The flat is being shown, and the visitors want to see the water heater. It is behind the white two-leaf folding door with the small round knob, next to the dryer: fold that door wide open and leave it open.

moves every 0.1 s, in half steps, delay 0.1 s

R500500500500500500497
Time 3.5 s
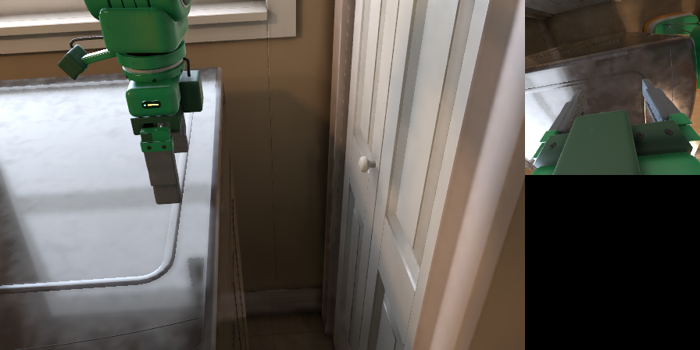C535 R471585372500600499505499400094e465499307

R519504521506502496500
R550512552516504491497
R567518571523504487500
R573522573525506485497
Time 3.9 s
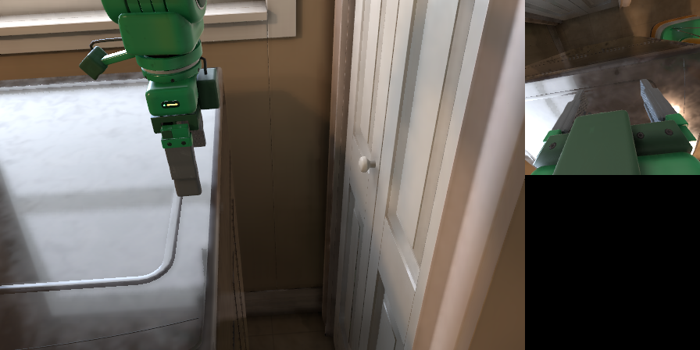C535 R478587379504600506503506400088e466500309

R571528575527506485500
R571532573527506485497
R569538569525506485500
R569542567525504485500
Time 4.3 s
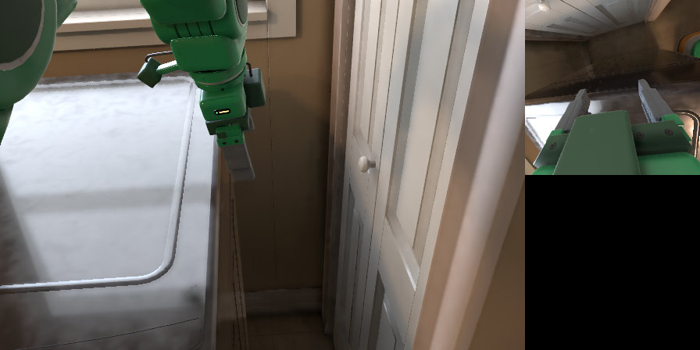C535 R494593395515596523500523403082e469506315

R567546567525504487500
R565546567525506487495
R565548567525506485500
R563550565525504485497
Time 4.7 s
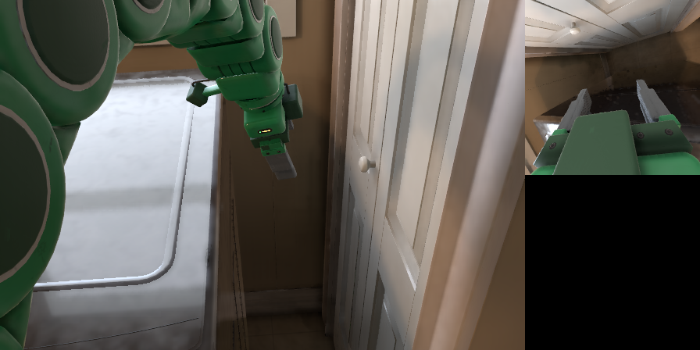C535 R508603410525589538500539408077e473514323

R563548563525504487500
R561544563523504487500
R558544559523504487500
R556542556522504489497
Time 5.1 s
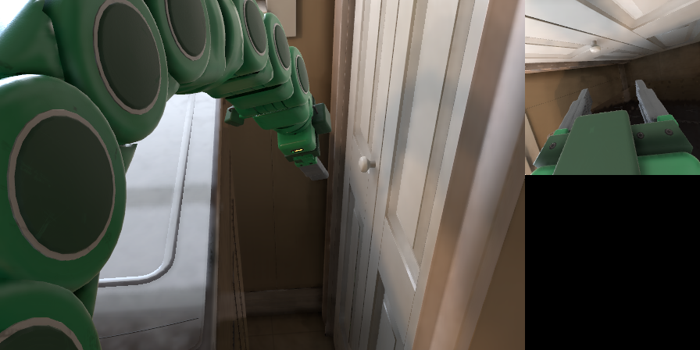C535 R522614424535579550501552415074e477526332

R552538550520504489500
R548534548519504489500
R533528533512502493500
R515514513
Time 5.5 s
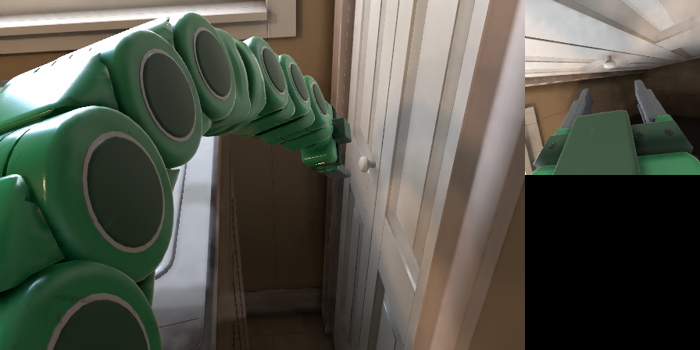C535 R533622434542570558503563422071e480540340

hold
R502500498502500500500
R500500500502500500492
R509514512
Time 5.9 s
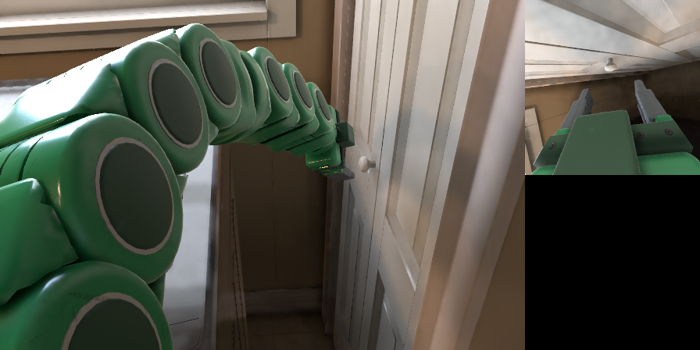C535 R533622435543568559504564423071e481542341

R525534533500500500487
R532548545
R534552548500500500494e548560538
R532548545
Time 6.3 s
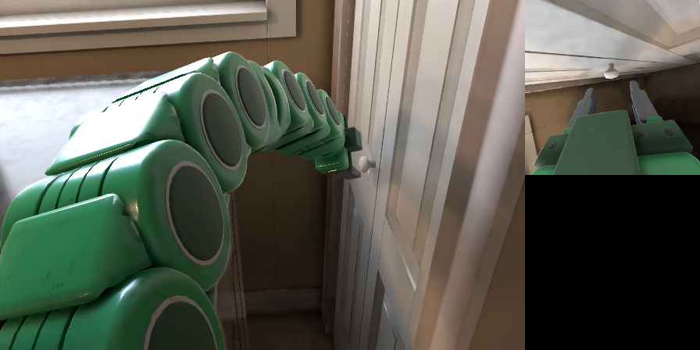C535 R539630442543569558503563423050e486550346

R528542539502498500497
R523534531
R519526525
R511520515
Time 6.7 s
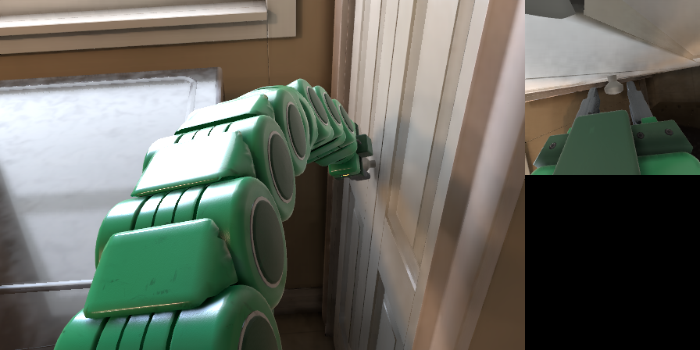C535 R545638450543569559503564423047e495561352

hold
hold
R500500500502500500460
R500500500500500500460
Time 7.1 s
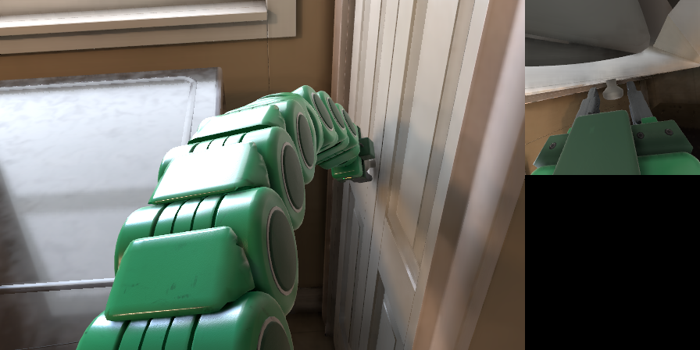C535 R546640451543568559504564423047e498564353

R500498500500500500460
R500498500
hold
R500500500500500500460
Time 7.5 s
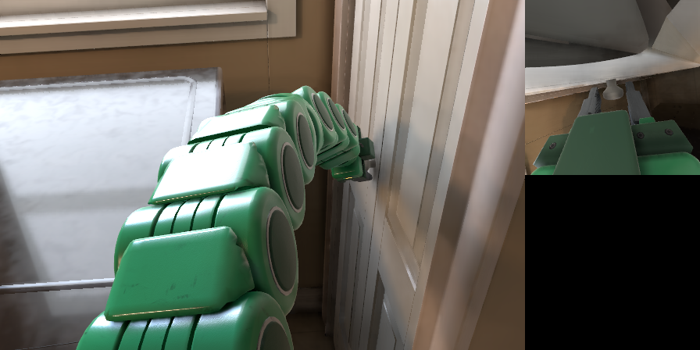C535 R546640451543568560504564424036e498564353

R500498502500500500469
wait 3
R492498502500504502500
R480498503502508504500
R464498506504512508500
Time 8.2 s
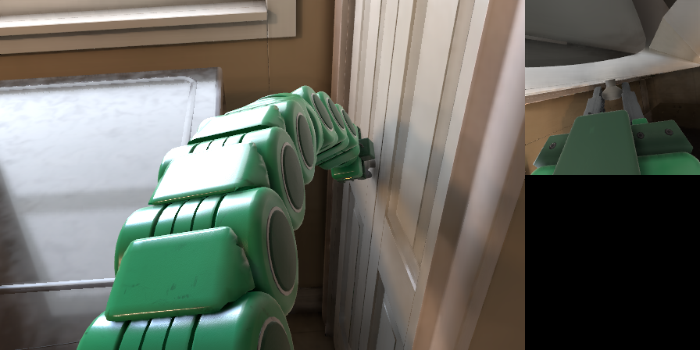C535 R546640451543569559502564423031e497565353

R450498510503516512500
R441498513505520514500
R441498517507522514500
R441498521507522512500
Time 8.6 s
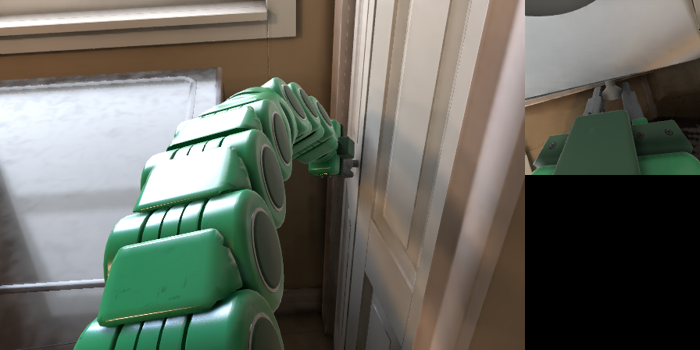C535 R536640453545572554488564424032e491566355

R443500526509522512500
R447500528509520512500
R455500526508518510500
R467500523508512508500
